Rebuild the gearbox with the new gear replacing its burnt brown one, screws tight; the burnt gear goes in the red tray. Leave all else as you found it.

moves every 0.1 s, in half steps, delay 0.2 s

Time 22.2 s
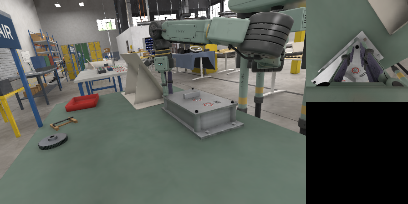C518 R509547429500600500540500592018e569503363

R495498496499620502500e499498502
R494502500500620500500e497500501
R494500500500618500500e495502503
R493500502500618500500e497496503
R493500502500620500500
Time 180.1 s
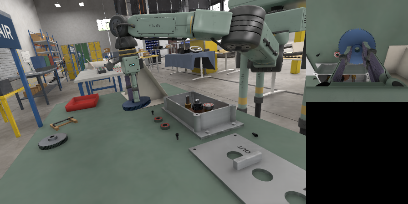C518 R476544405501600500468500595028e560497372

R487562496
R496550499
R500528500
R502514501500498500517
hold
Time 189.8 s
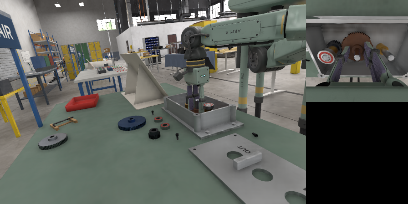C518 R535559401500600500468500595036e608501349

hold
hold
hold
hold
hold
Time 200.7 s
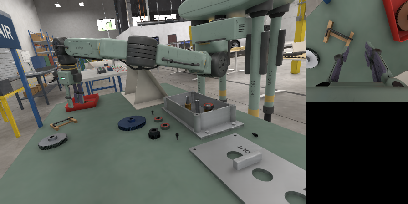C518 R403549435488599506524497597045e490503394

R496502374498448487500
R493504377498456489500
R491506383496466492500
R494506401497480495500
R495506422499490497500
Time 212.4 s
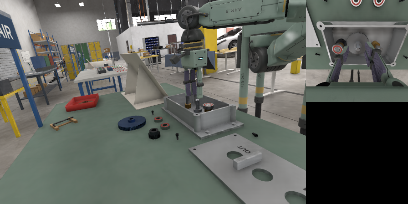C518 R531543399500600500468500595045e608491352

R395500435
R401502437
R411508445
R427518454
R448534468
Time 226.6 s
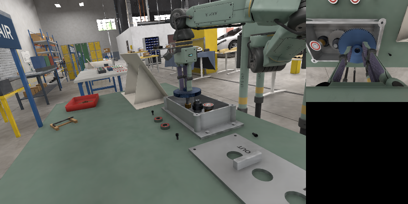C518 R529542418500600500468500595028e594492356

R500498500
R500502500
R500504500
R499504502
R501504503
R502504501
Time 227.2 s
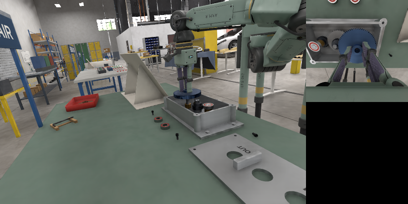C518 R529544418500600500468500595028e594492355

hold
hold
hold
hold
R500510500
R500526500
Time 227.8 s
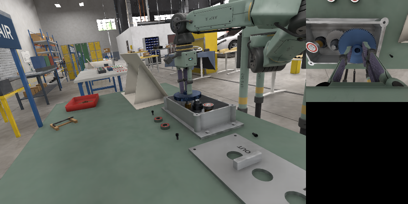C518 R529545418500600500468500595028e593493355

R500528500
R502518501
R500508500
R500508500500500500517
hold
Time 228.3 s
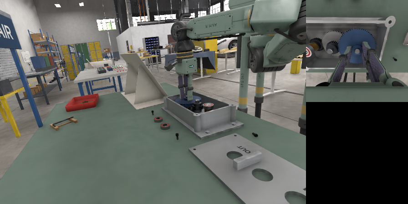C518 R529552418500600500468500595028e593495354

hold
hold
hold
hold
hold
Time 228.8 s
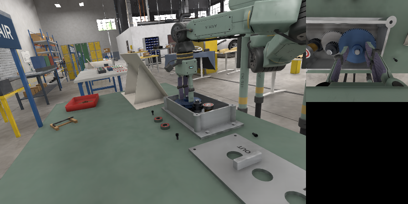C518 R529553418500600500468500595045e593496354

hold
R500474500500500500505
R497448497e503486505
R484450480
R463466460
R439484435
R424496418
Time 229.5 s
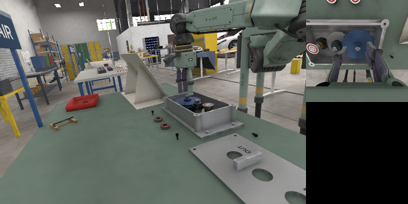C518 R528544417500600500468500595050e593494355

R428502419
R438506428
R448518442
R457532454
R469548466
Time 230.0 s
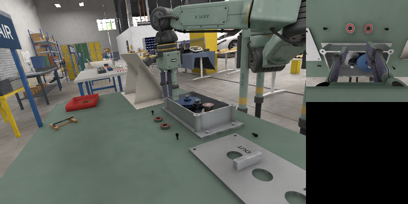C518 R510543397501600501468499595050e589497355

R480558478
R491552490499500502500
R496538499
R500520500
R500508500
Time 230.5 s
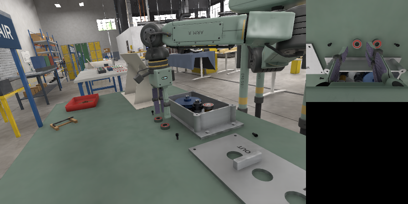C518 R502555389500600501468500595050e586503354

hold
hold
hold
R500520500
R500536500
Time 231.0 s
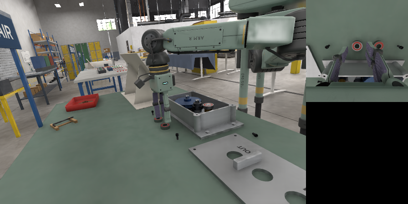C518 R502558389500600500468500595050e586505354

R500538500e500524494
R500526500
R502516501
R500504500
hold
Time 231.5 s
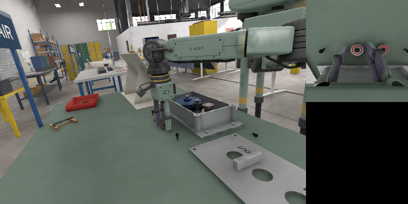C518 R502566389500600500468500595050e586509353

R500498500500500500460
R500500500500500500460
R500500500500500500460
R500500500500500500460
R500500500500500500461
hold
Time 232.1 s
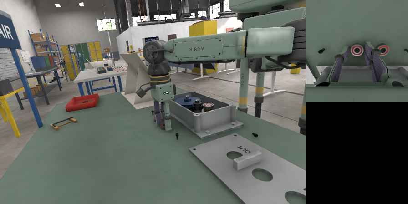C518 R502566389500600500468500595043e586509353

hold
hold
hold
hold
R500470500
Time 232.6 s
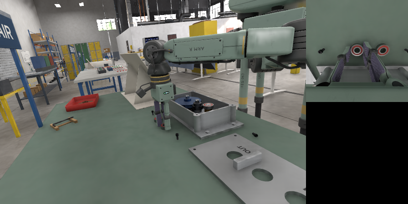C518 R502566389500600500468500595033e586509353

R500442500
R504430501
R511432504
R523442508
R535452514
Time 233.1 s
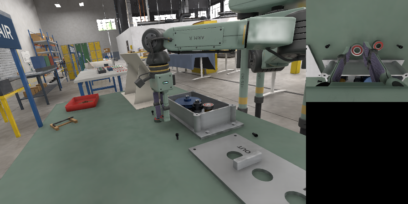C518 R503556389500600500468500595033e586504354

R551464519
R561476525
R575488529
R588496534
R584500533e553502488
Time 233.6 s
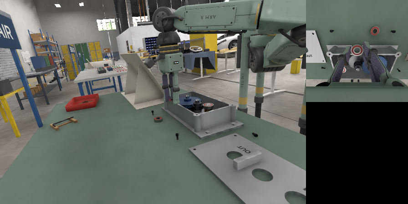C518 R514544393499600500468500595033e594497353

R573502529e546506490
R547508518
R525512508
R511510506
R505506504
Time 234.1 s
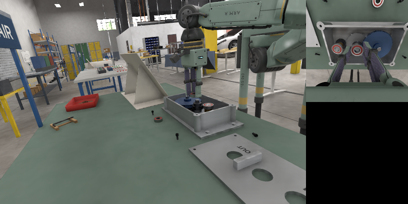C518 R534544401499600500468500595033e608497350

R502502501
hold
hold
hold
R500504500
R498510499
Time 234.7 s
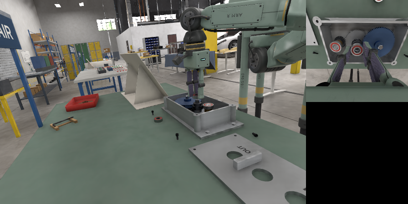C518 R535545401500600500468500595033e609498350

R498510499
R500508500
R500508500
R500508500500508500500
R500506500500544500500
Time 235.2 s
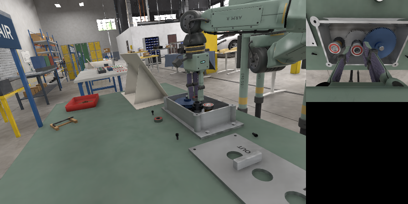C518 R535547401500600500468500595033e609499350

R500508500500584500500
R498510499500602500500e491520495
R498512499498608499500e493516496
R500512500498610499500e498502499
R498512499500610500500e499510497
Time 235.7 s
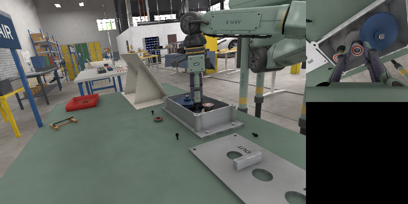C518 R535548401500600500528500596033e607503348

R498514499500610500500e503502499
R498514499500608500500e499510497
R498516499500608500500e499510497
R498516499500592500500e500504500
R500514500500520500500e505488504
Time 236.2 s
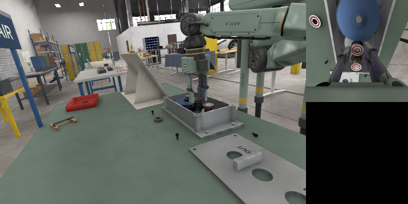C518 R535549402500600500596500528033e606504348

R501514498500440500500
R501512498501402498500e511476506
R498512499501394498500e508476507
R498510499500392500500e513464511
R500510500500394500500e511480506
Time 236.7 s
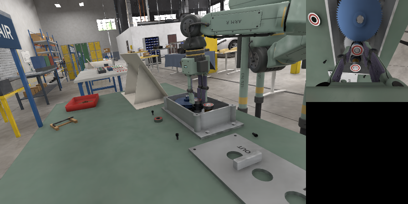C518 R535550401500600500587500549033e608500349

R501510498500390500500e506494502
R501508498500392500500e499510496
R500508500500390500500e503500499
R500506500500400500500e499506497
R500502500500438500500
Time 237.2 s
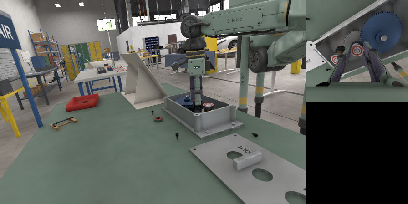C518 R535551401500600500505500600033e610496351

R500498500500476500500e496506499
R501496498
R500492500
hold
hold
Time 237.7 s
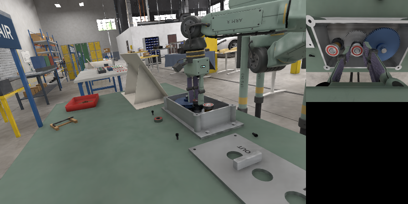C518 R535551401500600500468500595033e610497350

R500496500500500500517
R500498500
hold
hold
R500502500
hold
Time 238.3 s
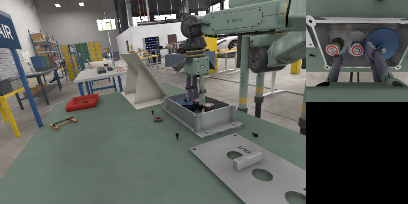C518 R535550401500600500468500595048e610497350

hold
R500476500
R496454501
R472458501
R441476506
R410494510
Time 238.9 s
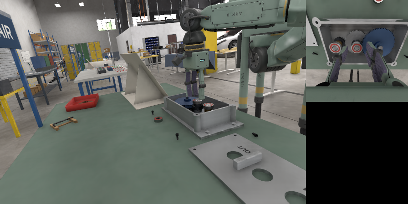C518 R535546401500600500468500595050e609495351

R389498511
R386500512
R399504512
R419516509
R441530506
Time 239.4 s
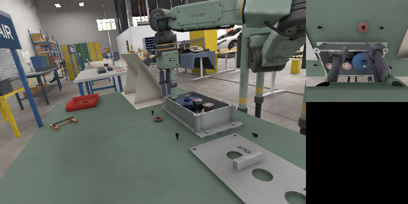C518 R508543404501600500468500595050e588492358

R465550503
R485562501
R496552499
R500538500
R500522500
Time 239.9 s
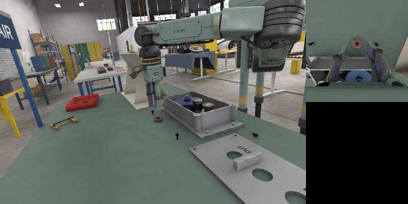C518 R497554405500600500468500595050e576497361

R500510500
hold
hold
hold
R500518500
R500536500
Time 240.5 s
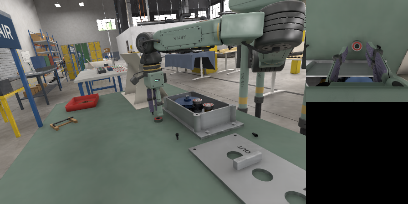C518 R497558405500600500468500595050e575499361

R500538500
R502526501
R502514501
hold
hold
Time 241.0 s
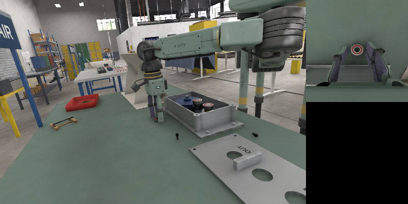C518 R497565405500600500468500595050e575502360

R500500500500500500460
R500500500500500500460
R500500500500500500460
R500500500500500500460
R500500500500500500460
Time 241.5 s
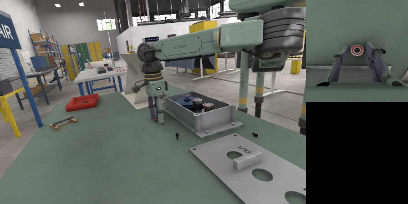C518 R497566405500600500468500595044e575503360

hold
hold
hold
hold
hold
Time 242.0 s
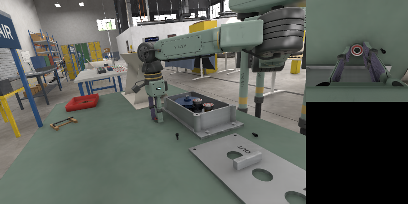C518 R497566405500600500468500595033e575503360

R500470500
R500442500e503480505
R504430499
R509432503
R520442509
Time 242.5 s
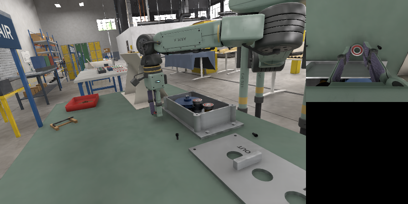C518 R497558405500600500468500595033e575500360

R533454513
R549466518
R559476524
R576488532e539494486
R589494536e535520476
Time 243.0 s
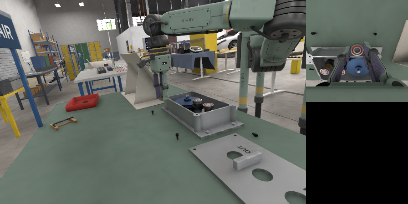C518 R506544409499600500468500595033e581493360

R584498533e530524479
R573502529e527508488
R548508520
R524512510
R509510503
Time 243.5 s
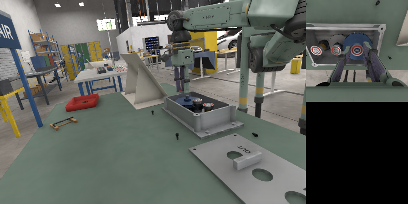C518 R526543417499600500468500595033e591494355

R506506502
hold
hold
hold
R499506502
R499510502
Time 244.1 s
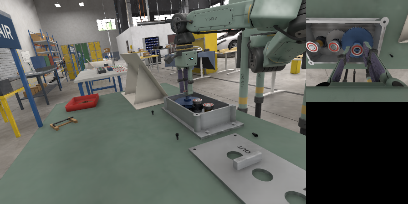C518 R529545418500600500468500595033e593495354

R499510502
R500508500
R500508500
R500508500500508500500
R500506500500544500500
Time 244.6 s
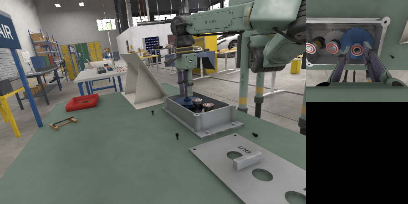C518 R529547419500600500468500595033e592496354

R498508499500584500500
R498510499500602500500
R498512499500606500500e491524497
R498512499500608500500e495518496
R498512499500610500500e496510499
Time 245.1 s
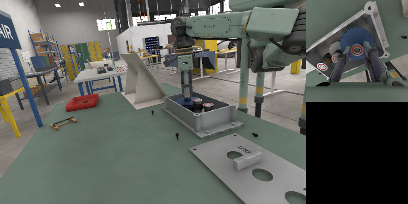C518 R529548419500600500528500596033e590503353

R498514499500608500500e496510499
R498514499499608502500e500504500
R498514499499610502500e501508498
R498514499500594500500e498506499
R498512499500518500500e506486502
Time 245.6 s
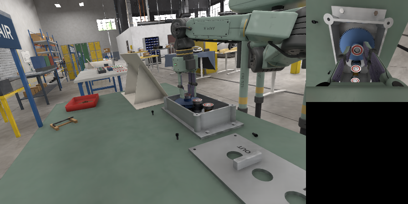C518 R529549419500600500596500527033e589504353

R498512499500440500500e515466505
R500512500500402500500
R500510500500394500500
R500510500500392500500e507484504
R500508500500394500500e502496501
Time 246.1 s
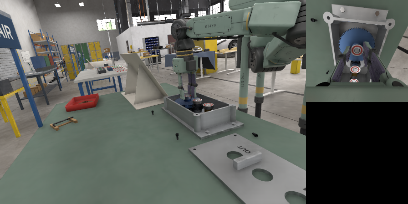C518 R529550419500600500587500549033e592498354

R500506500500394500500e499504497
R500506500500392500500e502496501
R500506500500392500500e500502500
R500506500500400500500e502498501
R500502500500434500500
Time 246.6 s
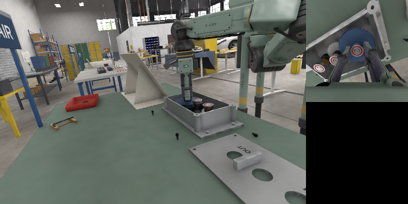C518 R529551419500600500507500600033e593495354

R500498500500474500500
R500494500
R500492500
hold
hold
R500496500500500500517
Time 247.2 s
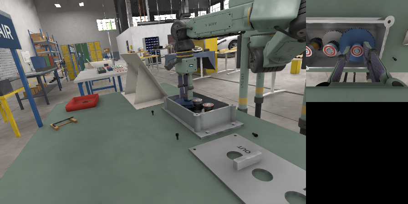C518 R529551419500600500468500595033e593494355

R500498500
R500500500
hold
hold
hold
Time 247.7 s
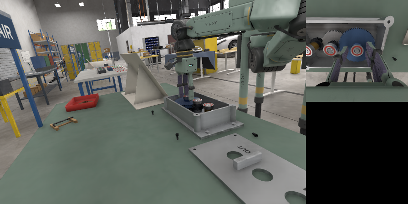C518 R529551419500600500468500595048e593494355

R501476496500500500484
R502456488
R507462460
R512480428
R516492402
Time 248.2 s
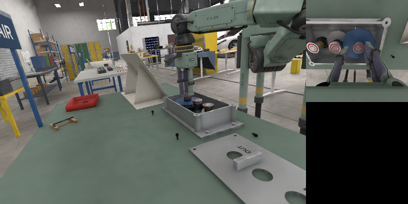C518 R530545416500600499468500595038e595492355

R519498388
R519500382
R519500382
R519500382
R520502384e554510497
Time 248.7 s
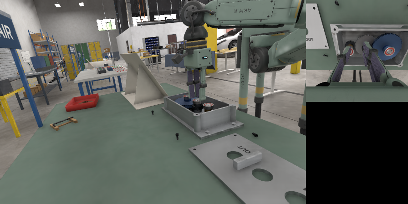C518 R534543388500600500468500595034e613498350

R519502382e549492504
R519500382e539494505
R519500382
R517502386
R516506389
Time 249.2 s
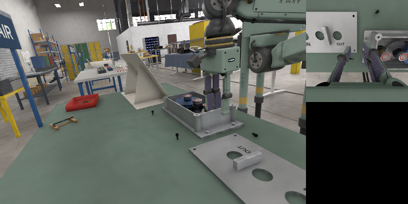C518 R539543358500600500468500595034e627500349

R514514403
R511532430
R505548460
R500544481
R500532494
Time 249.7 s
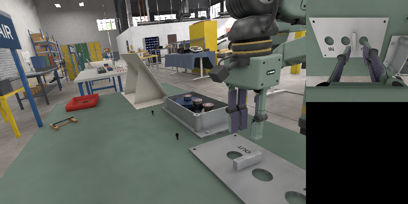C518 R544548331500600501468500595034e630505348

R500518500
R500510500
hold
hold
hold
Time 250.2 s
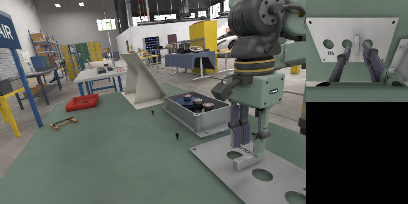C518 R544555329500600500468500595034e631509347

R499520502
R500542500500498500500
R500544500
R500530500
R500516500
hold
